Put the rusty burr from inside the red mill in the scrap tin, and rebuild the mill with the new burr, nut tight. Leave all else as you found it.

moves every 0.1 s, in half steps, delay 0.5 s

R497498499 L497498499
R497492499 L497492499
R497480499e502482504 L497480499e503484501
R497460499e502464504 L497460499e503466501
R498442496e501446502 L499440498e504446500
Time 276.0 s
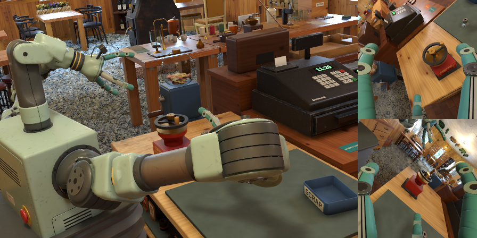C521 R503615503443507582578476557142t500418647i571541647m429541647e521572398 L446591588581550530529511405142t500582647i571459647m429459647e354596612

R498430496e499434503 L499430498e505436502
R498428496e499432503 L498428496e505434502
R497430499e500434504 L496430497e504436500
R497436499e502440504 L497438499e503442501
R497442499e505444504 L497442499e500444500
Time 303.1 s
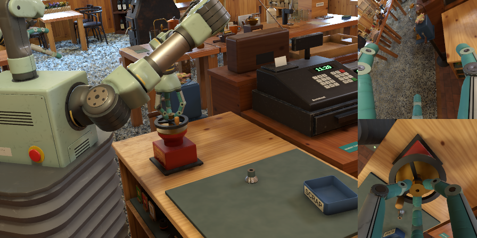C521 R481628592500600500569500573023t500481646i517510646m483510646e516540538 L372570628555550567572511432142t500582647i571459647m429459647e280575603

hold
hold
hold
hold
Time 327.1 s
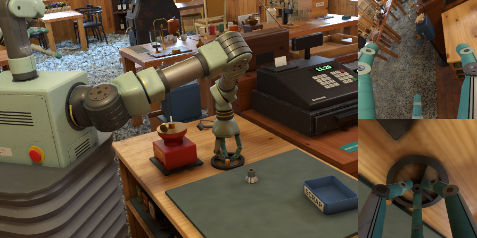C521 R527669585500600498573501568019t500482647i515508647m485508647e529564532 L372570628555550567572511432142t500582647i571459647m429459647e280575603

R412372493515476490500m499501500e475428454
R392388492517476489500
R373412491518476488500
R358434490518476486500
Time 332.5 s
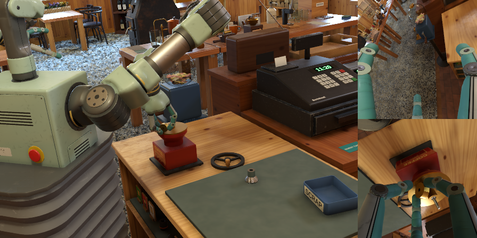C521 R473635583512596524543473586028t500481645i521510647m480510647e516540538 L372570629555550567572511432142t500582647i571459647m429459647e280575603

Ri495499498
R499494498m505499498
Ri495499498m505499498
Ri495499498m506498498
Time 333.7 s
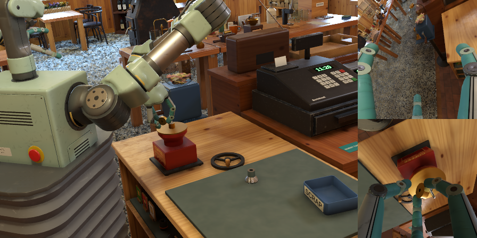C521 R473629582512596524543473586029t500479646i520511647m480511647e516537534 L372570628555550567572511432142t500582647i571459647m429459647e280575603

R577490441470566532500m508499498e551544409
R581496439462578539500e554556410
R578502442461584541500i492499497
R573506445465588544500
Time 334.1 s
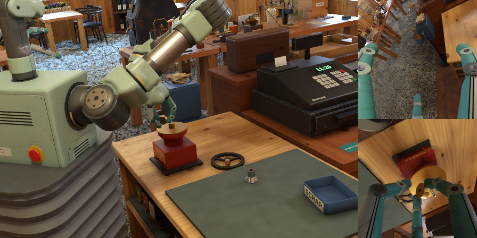C521 R474628581512596524545474585028t500479646i520511647m480511647e517537532 L372570629555550567572511432142t500582647i571459647m429459647e280575603

R569510447473592542500
R567514446480596543500
R566520445488598541500i491499498m509499497
R564526445495598541500
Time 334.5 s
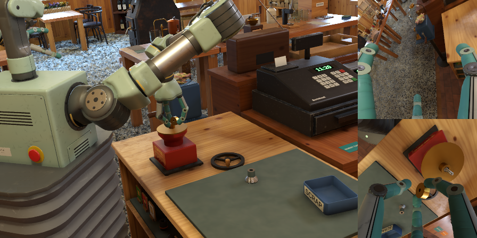C521 R486627572501600505575496566028t500479646i520511647m480511647e527544515 L372570628555550567572511432142t500582647i571459647m429459647e280575603

R560534447502598542500
R557540449507598542500
R551550452514598543500e468734351
R544558456519596540500i490498496m510499496e437746361
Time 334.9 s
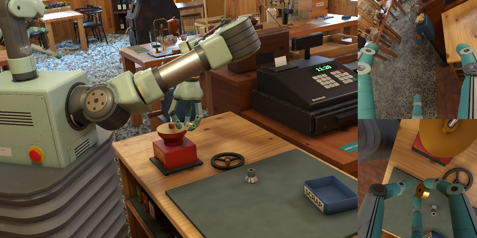C521 R496628564477597496595523522028t500479646i520511647m480511647e533556499 L372570629555550566572511432142t500582647i571459647m429459647e280575603

R541570458525596539500e403738370
R535580459528596535500e372724380
R528592463533594532500
R522600468535590527500
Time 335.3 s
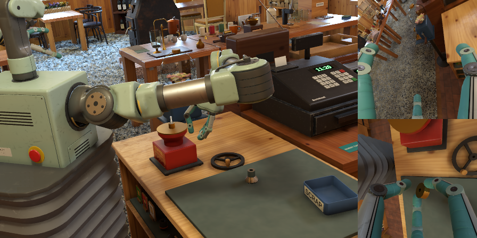C521 R504632557460591511588541479028t500479646i520511647m480511647e535575481 L372570628555550567572511432142t500582647i571459647m429459647e280575603

R513600477531574520500m511499496
R508592485525556514500i490498496
R502574492518534508500
R500556496
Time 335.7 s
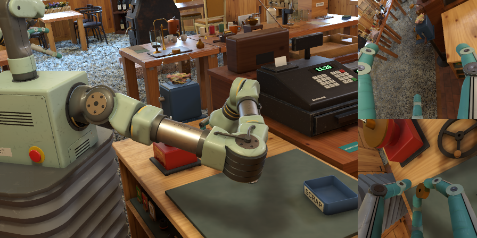C521 R511642552455578543557562447028t500479646i519511647m480511647e523612460 L373570628555550567572511432142t500582647i571459647m429459647e280575603

R498538496507506501500i489498496m511499496
R499526498
hold
R499506498
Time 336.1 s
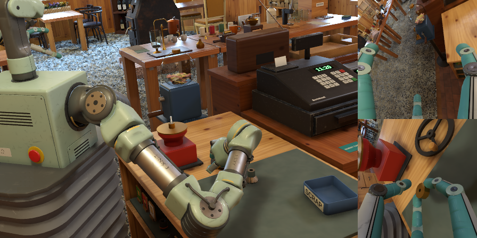C521 R515657549470563572524577441028t500479646i519511647m481511647e499638448 L372570628555550567572511432142t500582647i571459647m429459647e281575603

R499500498500500500500m512498496
Ri489498495
Ri488498495
hold
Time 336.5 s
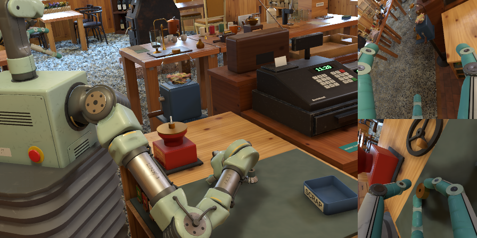C521 R515665549475559577518581444028t500479646i519511647m481511647e490645447 L372570628555550567572511432142t500582647i571459647m429459647e281575603

hold
hold
R496496497m513498495
hold
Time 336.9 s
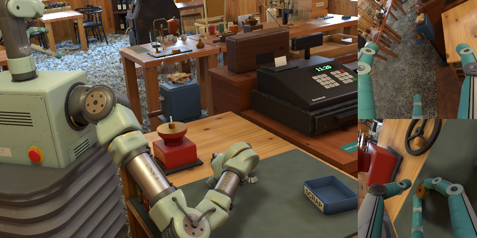C521 R515666549475559577518581444028t500479646i519511647m481511647e490645447 L372570628555550567572511432142t500582647i571459647m429459647e281575603

hold
Ri488498496
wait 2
Rm514497495
Rt500493500i493501496m508501496
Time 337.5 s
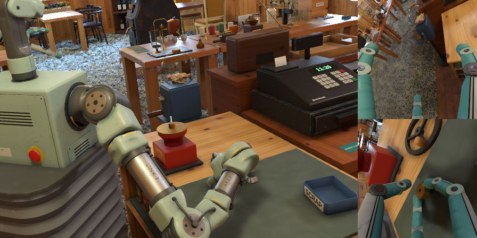C521 R515666549475559577518581444028t500479646i519511646m481511647e490645447 L372570628555550567572511432142t500582647i571459647m429459647e281575603

Rt500492500i495502496m506502496
Ri496503496m504503496
Ri496502497m503502497
Ri497501498m502501498
Ri498500499m501501499
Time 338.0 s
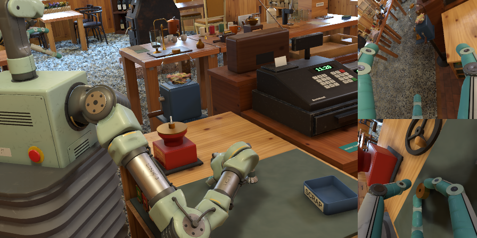C521 R515666549475559577518581444028t500479646i520511647m481511647e490645447 L372570628555550567572511432142t500582647i571459647m429459647e281575603

R499492498i499500500m501500500
R499476498497500499500m500500501
R497452499492500498500i500500501m500500501
R496418502484500495500i501499501m499499501e557458506
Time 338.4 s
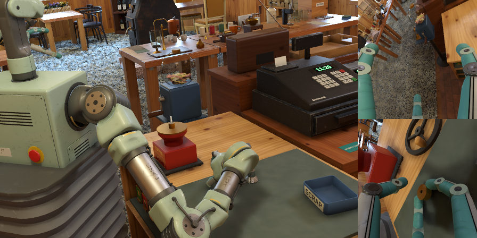C521 R515666549475559577518581444036t500471646i520514645m480514645e490645447 L372570628555550567572511432142t500582647i571459647m429459647e281575603

R491388509476500493500i502499501m498499500
R484368520467500488500i503499501m497499501
R473362535458500486500i503500501m497500501
R462368548453500484500
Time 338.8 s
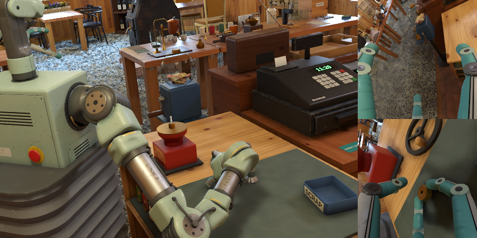C521 R515665549475559577518581444038t500471646i521515645m479515645e490645447 L372570628555550567572511432142t500582647i571459647m429459647e281575603

R454382559450500483500e662312620
R452406559453500484500
R455426556458502486500
R458444549464502488500
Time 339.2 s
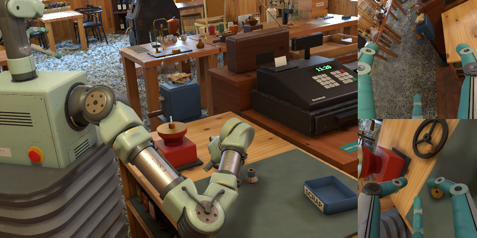C521 R514651550477568570521574436039t500471646i522514646m477514646e501636448 L372570628555550567572511432142t500582647i571459647m429459647e281575603

R459452547467502488500e533234612
R451458558464502488500e506242647
R440462575459502488500e484280687
R424468595457500487500e464320726
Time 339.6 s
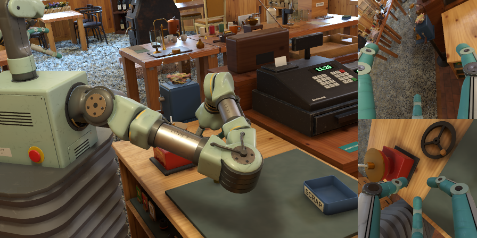C521 R508633558483585551527553420041t500471646i524514646m476514646e526610464 L372570628555550567572511432142t500582647i571459647m429459647e281575603

R412476611457500487500e439358743
R406482613460498489500e425396733
R412490606468498492500e424436702
R425494585478498493500e435468655
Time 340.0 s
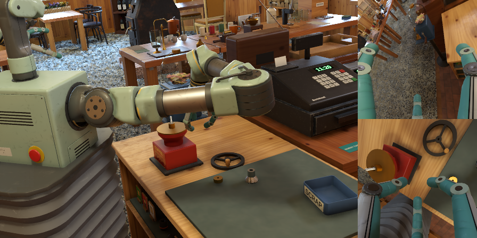C521 R502625565490594533529534411041t500471646i524514646m476514646e534571480 L372570628555550567572511432142t500582647i571459647m429459647e281575603

R445496559
R465498537495500498500
hold
hold
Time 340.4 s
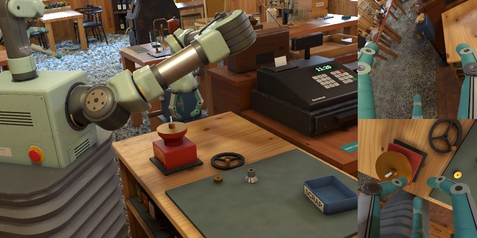C521 R491622580497599510530511405041t500471646i524514646m476514646e527545515 L372570629555550567572511432142t500582647i571459647m429459647e281575603

R498498501
hold
hold
hold
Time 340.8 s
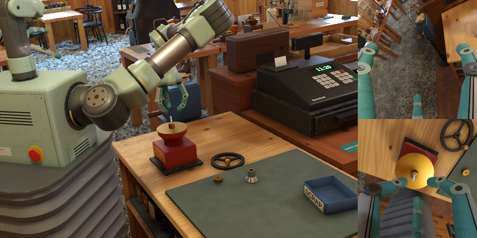C521 R481621591500600500531500405041t500471646i524514646m476514646e518541535 L372570629555550567572511432142t500582647i571459647m429459647e280575603

hold
hold
R503498496
R504498495
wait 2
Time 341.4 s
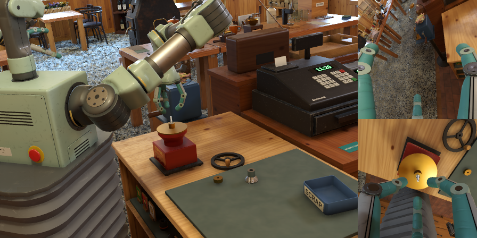C521 R480621593500600500531500405041t500471646i524514646m476514646e517541536 L372570628555550567572511432142t500582647i571459647m429459647e280575603

hold
hold
R499510498t500504500i496498500m504498500
R499524498
R499544498t500504500i497498500m503498500
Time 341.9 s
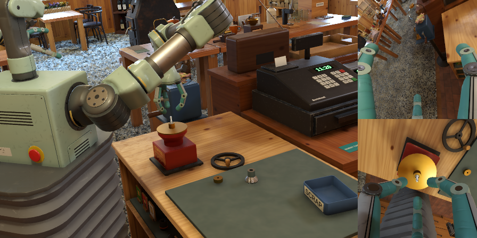C521 R481621592500600500531500405041t500471646i524514646m476514646e518541536 L372570628555550567572511432142t500582647i571459647m429459647e280575603

R501558497i497498499m503498499
R501562497i500499500m501499500
R501556497t500502499i496498499m504498499
R500544496t500499500i501500500m499500500
R500532496t500500501
R498518496t500500501i502501501m498501501
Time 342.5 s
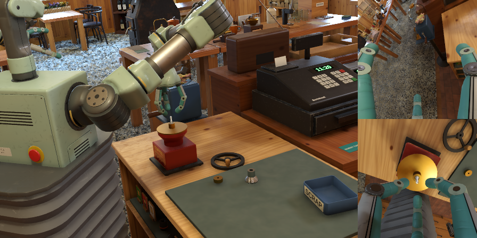C521 R481624592500600500531500405034t500475646i521513646m479513646e518542537 L372570628555550567572511432142t500582647i571459647m429459647e280575603

hold
hold
hold
R501498497
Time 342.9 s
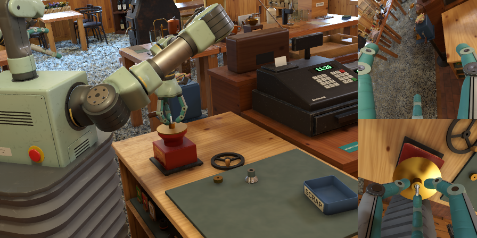C521 R481633592500600500531500405029t500476646i519511646m481511646e519546540 L372570629555550567572511432142t500582647i571459647m429459647e280575603

hold
Rt500505500i496498500m504498500
Ri495497500m505497500
Rt500506500m505497500
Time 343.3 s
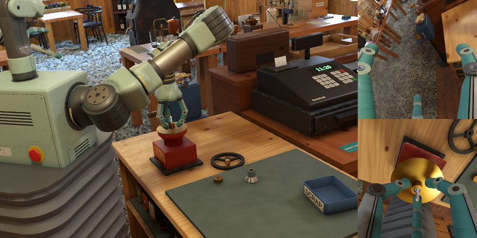C521 R480636592500600500531500405033t500476647i521512647m479512647e519547541 L372570628555550567572511432142t500582647i571459647m429459647e280575603

Rt500505500i495497500m505497500
Rt500506500i495497500m505497500
Rt500500499i495497500m505497500
Rt500503498i496498498m503498498
Rt500508496i491495494m509495494
Rt500514494i485492491m515492491
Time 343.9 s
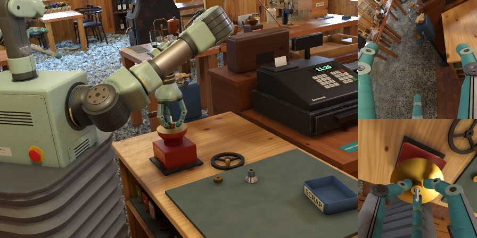C521 R481636592500600500531500405023t500481647i517510647m483510647e519547541 L372570628555550567572511432142t500582647i571459647m429459647e280575603

Rt500515493i484491490m517491490
hold
R501488497t500513494
R500476496m516490490
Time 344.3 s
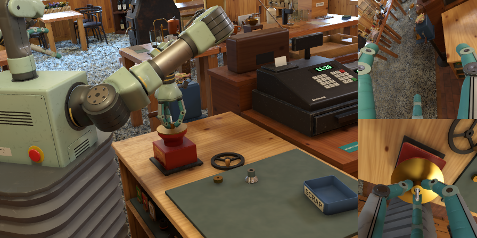C521 R481636592500600500531500405017t500483647i514508647m486508647e519547541 L372570628555550567572511432142t500582647i571459647m429459647e280575603

R501456497i484492491e497486490
R500440496e498478483
R498430496
R498428496
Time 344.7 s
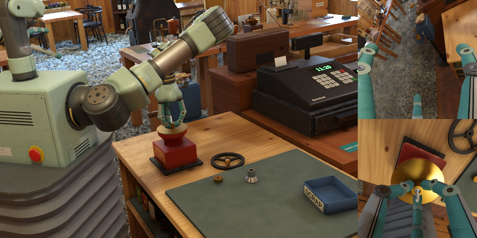C521 R481636592500600500531500405015t500485646i514507646m486508646e519547541 L372570629555550567572511432142t500582647i571459647m429459647e280575603

R499438498
R499452498
R500470500
hold
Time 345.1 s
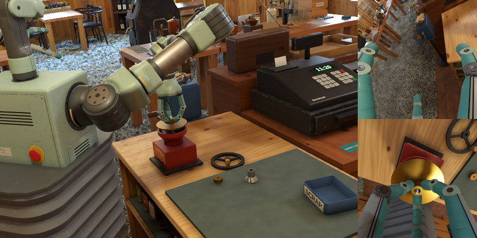C521 R481630592500600500531500405015t500485646i514508646m486508646e519546539 L372570629555550567572511432142t500582647i571459647m429459647e280575603

R501492497
hold
hold
hold
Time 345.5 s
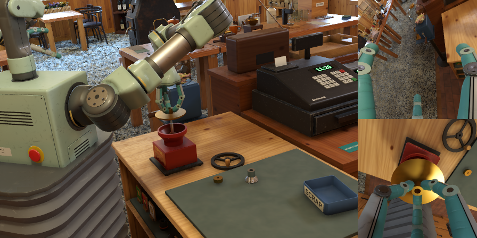C521 R481621592500600500531500405015t500485646i514508646m486508646e518541536 L372570628555550567572511432142t500582647i571459647m429459647e280575603

R508496485
R517494468504500498500
R533494439509500495500
R548496411514500492500e546514396
R562498387515500490500e554524367
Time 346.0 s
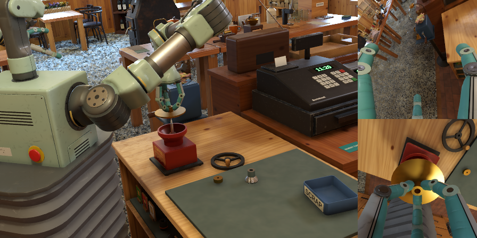C521 R481620592500600500531500405015t500485646i514508646m486508646e517540536 L372570628555550567572511432142t500582647i571459647m429459647e280575603

R569498375514500488500e554536351
R573502370511500487500
R573504370506500490500
R572510371501500493500
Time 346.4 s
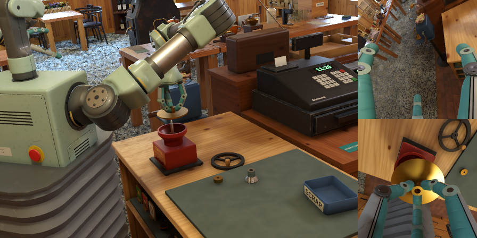C521 R484620588501600502531502405015t500485646i514508646m486508646e519540532 L372570629555550566572511432142t500582647i571459647m429459647e280575603

R571512374495500496500i484493491m516489490
R566516381492500498500
R561516390490500498500
R555518403
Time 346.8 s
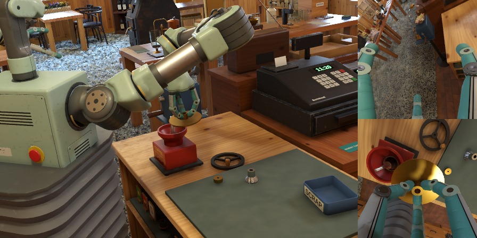C521 R495620569507599510531507405015t500485646i514508646m486508646e528544510 L372570628555550567572511432142t500582647i571459647m429459647e280575603

R546518416493498499500e505700450 Le501502502
R537520428
R532522433494500501500
R534524428
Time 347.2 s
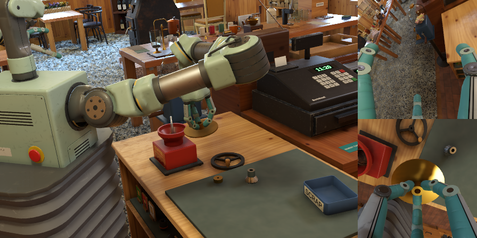C521 R506622551510599509531506405015t500485646i513508646m486508646e532558485 L372570628555550567572511432142t500582647i571459647m429459647e280575603

R539530420
R545538410496502500500
R552552402494502501500
R556568397493502504500e428538387
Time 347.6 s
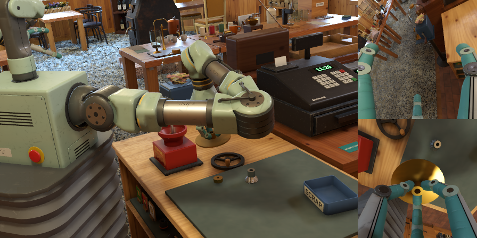C521 R514626539510599507532503405015t500485646i513508646m486508646e534588474 L372570628555550567572511432142t500582647i571459647m429459647e280575603

R556588405493502508500e424532391
R550604415495500512500e425522402
R538612435498500513500e436528432
R524614456498500513500
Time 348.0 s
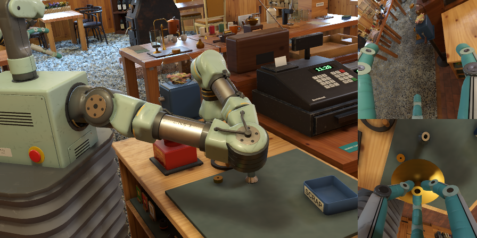C521 R519631528509599506532502405015t500485646i513508646m486508646e528604465 L372570628555550567572511432142t500582647i571459647m429459647e281575603

R513600473
R504580486500500504500i485492492m517490490
R501558493
R498540496
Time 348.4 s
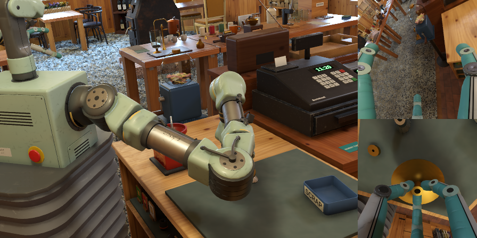C521 R528645514504600503531501405015t500485646i513508646m486508646e517611449 L372570628555550567572511432142t500582647i571459647m429459647e280575603

R497522499
R497510499
hold
hold
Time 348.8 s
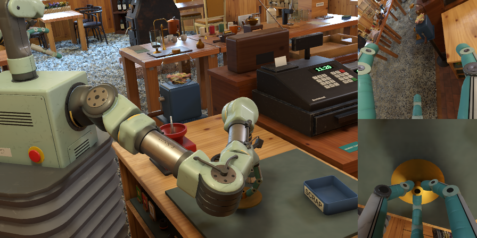C521 R530661509499600502531502405015t500485646i513508646m486508646e510616443 L372570628555550567572511432142t500582647i571459647m429459647e281575603

hold
hold
hold
R497496499
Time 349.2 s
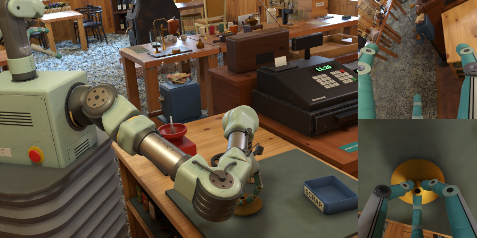C521 R530665509499600502531502405015t500485646i513508646m486508646e509619443 L372570628555550567572511432142t500582647i571459647m429459647e281575603

R496496500
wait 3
R499494498t499511495i487493493m515491491
R499492498t500504498i494497498m506496497
R499478498t500499500i501500500m499500500
R497458499t500498500i501501500m498501500
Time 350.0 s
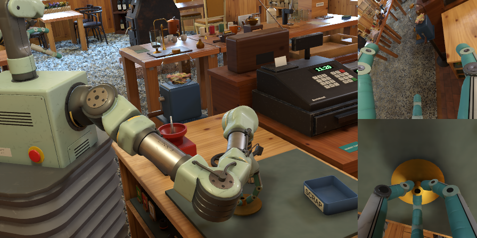C521 R530665509499600502531502405015t500485646i513508646m486508646e508619443 L372570628555550567572511432142t500582647i571459647m429459647e281575603

R494424506500500496500t500497500i502502500m498501500
R487396514501500493500t500496500i503502500m497502500
R476378531501500488500t500494500i505503500m495503500
R466372550501500486500i505502500e563440550
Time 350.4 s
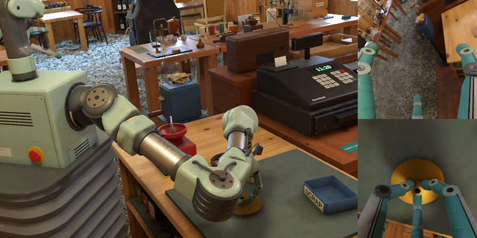C521 R530665509499600502531502405017t500484647i514508647m485509647e509618443 L372570628555550567572511432142t500582647i571459647m429459647e281575603

R454380570501500486500t500497500
R446392586502500487500i502501500
R438408601504500491500
R433422608
